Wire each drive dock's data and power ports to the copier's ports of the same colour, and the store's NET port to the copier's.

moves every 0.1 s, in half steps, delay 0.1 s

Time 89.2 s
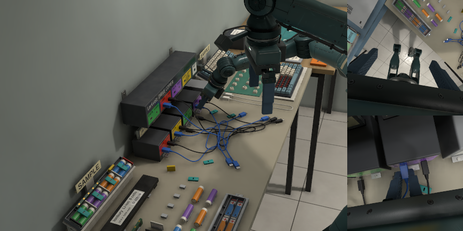C531 R509718621453586521542501591015e608656611 L536617449500600501494499600110e597585411

R474502512499500502500
hold
hold
hold
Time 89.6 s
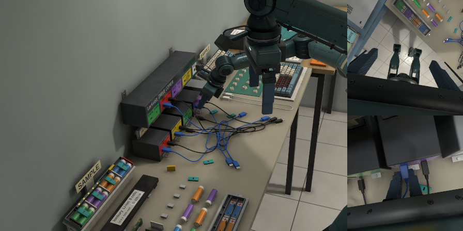C531 R509718621455587520542501591015e607656611 L536617449500600501494499600110e597585411

R470502515505500515500
R467502516509500520500
R466502517506500513500
R469502517502500504500
R470504515501502503500
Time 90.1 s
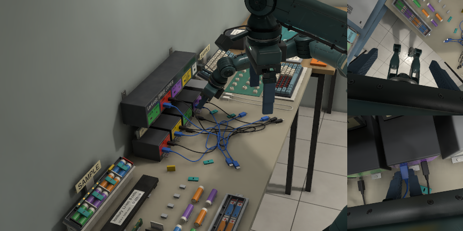C531 R509718621453586521541500591015e608656611 L537616449500600501494499600110e597585411

hold
hold
R478504510502500508500
R487504506
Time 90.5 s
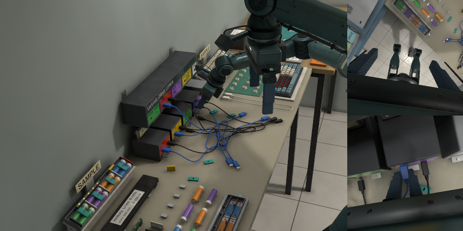C531 R509718621456587520542500591015e607657610 L537616449500600501494499600110e597585411

R493504503
R500502500501500505500
R500502500
hold
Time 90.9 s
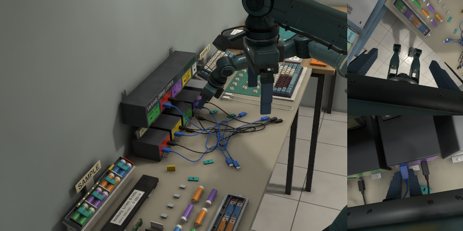C531 R509718621453586521542501591015e608656611 L536617450501600500494500600110e596585411

R500502500500500500500
hold
R501502498500500500510
R501502498500500500509
hold
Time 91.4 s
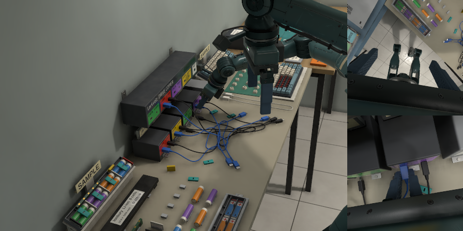C531 R509719621453586521542501591019e609656611 L536617450501600500494500600110e596585411

hold
R500498500
R502488501
R503478499
R503474499
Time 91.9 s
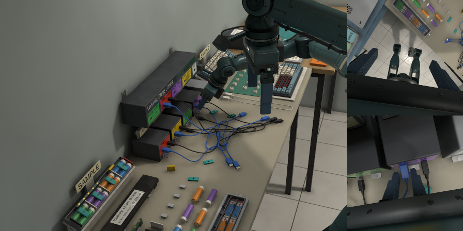C531 R509718621453586521542501591024e609656611 L536617450501600500494500600110e597585411

R503476499
R503470499500502500500
R509464501500508500500
R537464501500514500500
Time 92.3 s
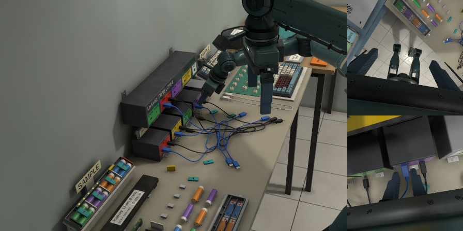C531 R510712621453586521542501591024e610654612 L536617450501600500494500600110e596585411

R568470503500520500496
R590480505500526500500
R599490506498532499500
R600496504499532497500
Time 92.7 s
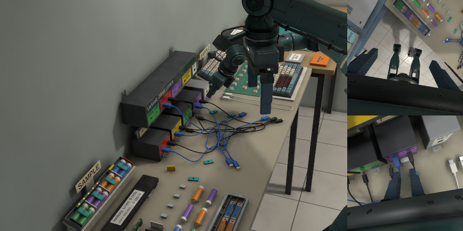C531 R522706621456586527555501584020e621650614 L536617450501600500494500600110e596585411

R600496504499530497500
R596496503498526499500e572480501
R585496502498522499500
R563496500500514500500
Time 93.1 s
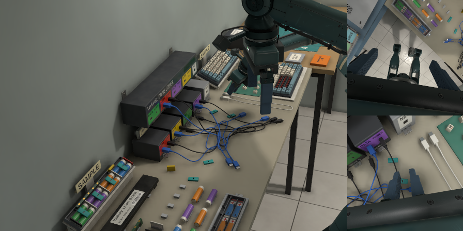C531 R543705622464586536571501570020e636644615 L536617450501600500494500600110e596585411

R541498501501508498500
R519500500
hold
hold
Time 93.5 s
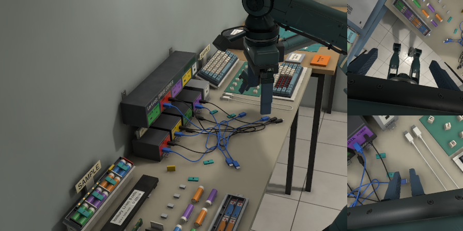C531 R553704622467586538576501565020e644642614 L536617450501600500494500600110e596585411

hold
R500500500 B501502500
B504508500
R500500500 B508516500
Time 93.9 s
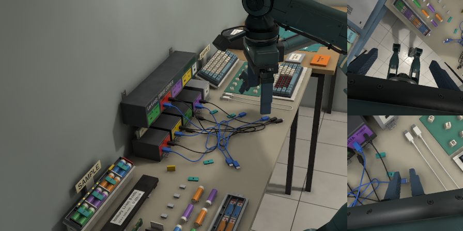C531 R552704622467586538576501565020e644642614 L536617449501600500494500600110e596585411

B513523500
B516529499
B517532499
B516531500
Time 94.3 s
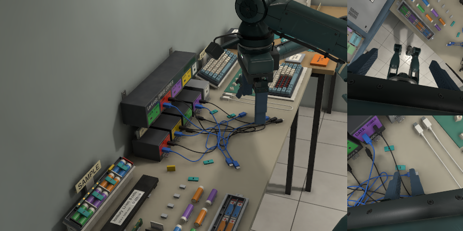C531 R548704611467586538576501565020e640642605 L530617439501600500494500600110e592585402

B515528500
B512522500
B507513499
B502505500
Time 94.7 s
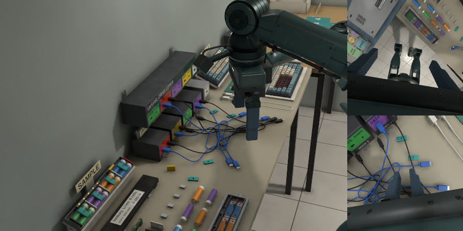C531 R542704600467586538576500565020e634642593 L525617427501600501494499600110e586585390

hold
hold
hold
hold
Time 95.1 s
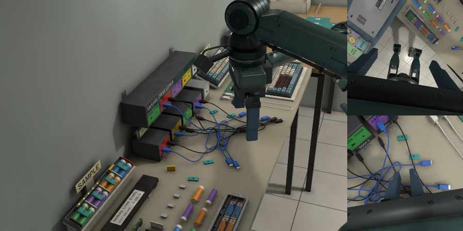C531 R543704600467586538576501565020e634642592 L525617427501600500494500600110e586585389

hold
R503500499500502500500
R513502501500510500500
R528504500500522500500
R541506501500538500500
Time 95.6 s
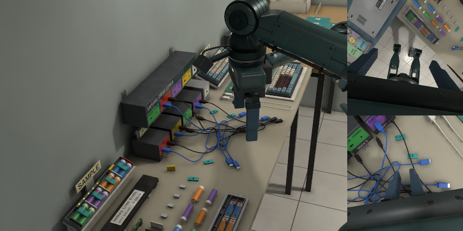C531 R544704600469586540579501561020e634642592 L525617427501600500494500600110e586585389

R549506504500550500500
R550506502500556500500
R547504503500558500500
R546504502500560500500
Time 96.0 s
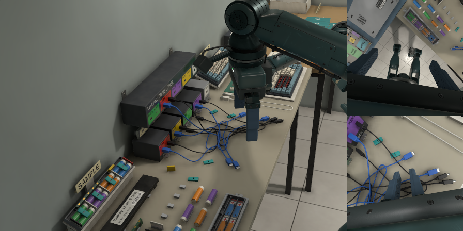C531 R554706600485586548596501529020e635642591 L525617427501600500494500600110e586585389

R544506501500560500500
R542506500500560500500
R542504500498560499500
R541504497498560499500
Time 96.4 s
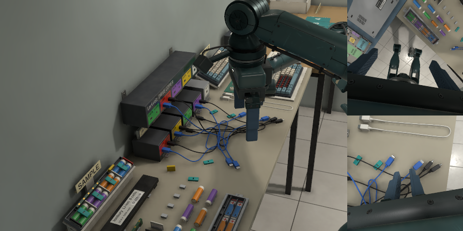C531 R564707600506587549599501485020e632642592 L525617427501600500494500600110e586585389

R541506497500560500500
R541506497500560500500
R543506498500560500500e502508501
R544508496500560500500
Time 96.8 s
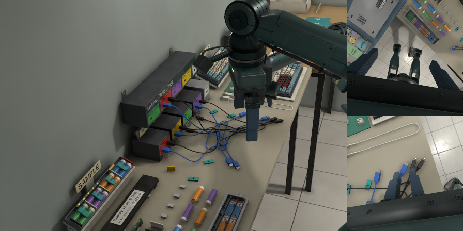C531 R572708599526587541583501445020e630643592 L525617427501600500494500600110e586585389

R544512496500558500500
R539524497499556497500
R530536497498552499500
R515540498500534500500
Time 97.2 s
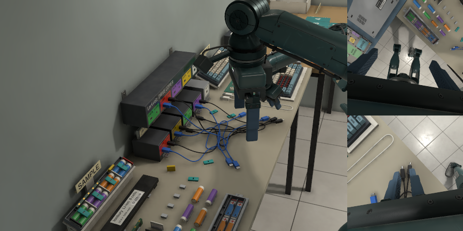C531 R581712598542587526553500415020e631644592 L525617427501600500494500600110e586585389

R505534499500518500500
R501520498
R500508500
hold
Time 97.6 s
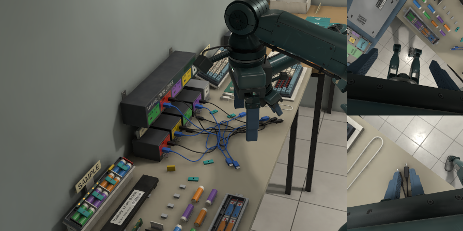C531 R582718598545587521542500409020e629644592 L525617427501600500494500600110e586585389

R500500500
R502502501
R512510503500502500500
R525518505
R528520507502502501500
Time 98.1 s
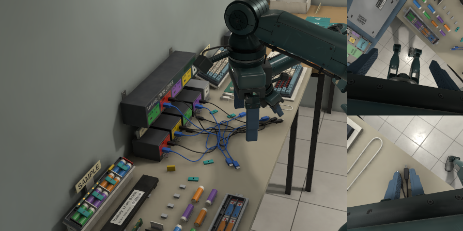C531 R584719598545587520542500409020e629644592 L525617427501600500494500600110e586585389

R525520508
R516522505500502500500
R506524501
R500524500
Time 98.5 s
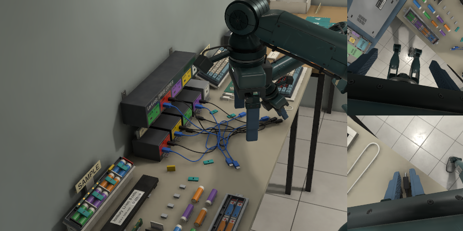C531 R588724600545587520541501409020e632643592 L525617427501600500494500600110e586585389

R500522500
R500512500
hold
hold
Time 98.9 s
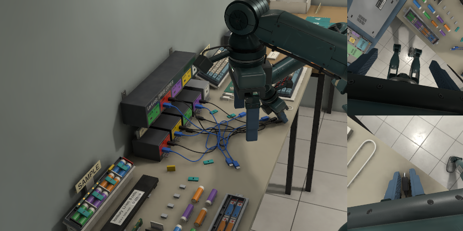C531 R588727600545587520541500409020e630643592 L525617427501600500494500600110e586585389

R500500500500500500480
hold
hold
hold
R502500497
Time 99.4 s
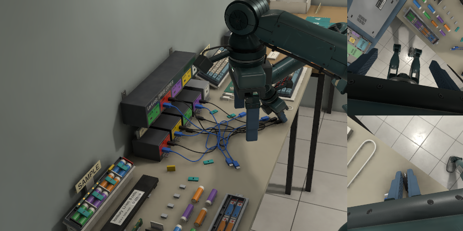C531 R588727600545587520541500409011e630643592 L525617427501600500494500600110e586585389

R502500492
R503500490500500500510
R503500495500500500507
hold
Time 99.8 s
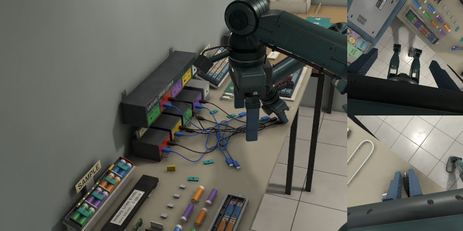C531 R589727598545587520541500409019e630643592 L525617427501600500494500600110e586585389

hold
R495500497
R487500495
R482500491
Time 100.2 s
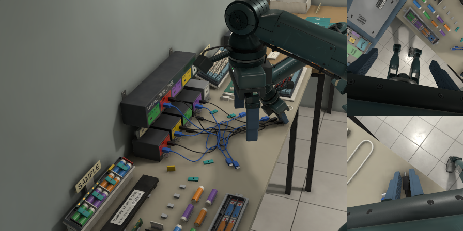C531 R588727598545587520541500409018e630643592 L525617427501600500494500600110e586585389

R480500490
R484500493
hold
hold
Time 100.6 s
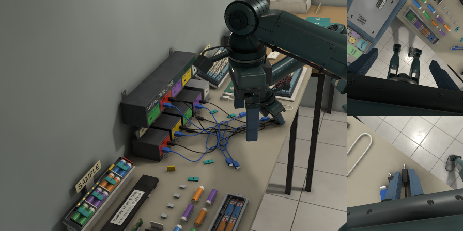C531 R585727596545587520541500409018e627645593 L525617427501600500494500600110e586585389

hold
R500502500500500500482
hold
R500500500
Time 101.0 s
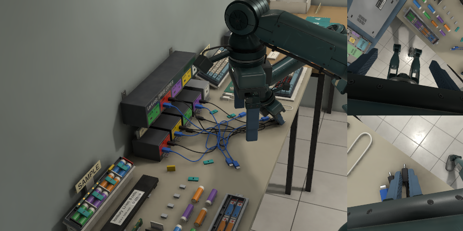C531 R585728596545587520541500409012e627645593 L525617427501600500494500600110e586585389

hold
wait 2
R500478500500498500500
R499454502500494500500
R495426501500476500500e530492497
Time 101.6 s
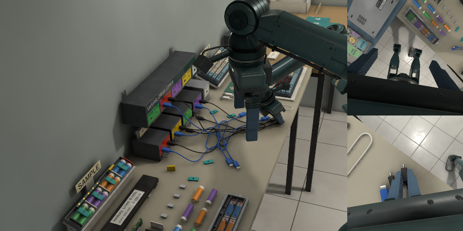C531 R585726596545587521541500409011e627644592 L525617427501600500494500600110e586585389

R485414505500458500500e533494496
R458428508500446500500e507502500
R431456510500438500500
R416480513501434498500
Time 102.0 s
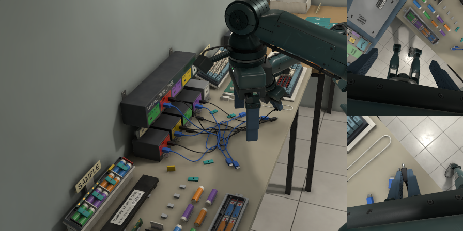C531 R581710597537587531563501423011e632643592 L525617427501600500494500600110e586585389

R414496512501434498500
R417502511502436501500
R418502509501434503500
R420500508499434502500
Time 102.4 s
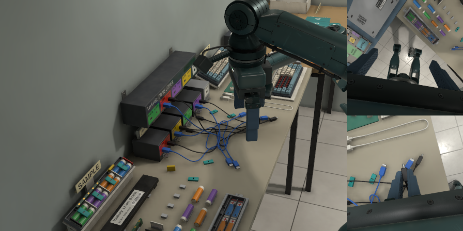C531 R563708600519587546592501460011e624645593 L525617427501600500494500600110e586585389

R423500508500434500500
R421500507502434501500
R421500507502434501500
R421500507500436500500
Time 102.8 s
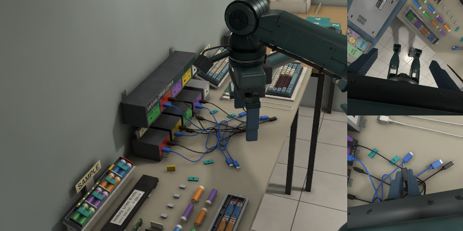C531 R544708602492586550599501514011e620647593 L525617427501600500494500600110e586585389

R422500505500436500500
R419500503500434500500
R415500503500434500500
R409504504499434502500
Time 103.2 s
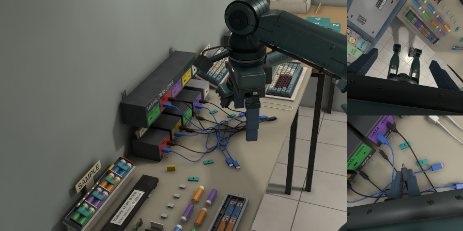C531 R530708603473586543585501552011e618648593 L525617427501600500494500600110e586585389

R407510503499436502500
R424530503502444501500
R443550506502454501500
R465552507500472500500
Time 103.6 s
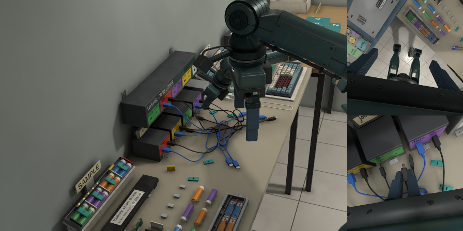C531 R511710604457586527554501584011e610651592 L525617427501600500494500600110e586585388

R477536507500486500500
R488520504
hold
hold
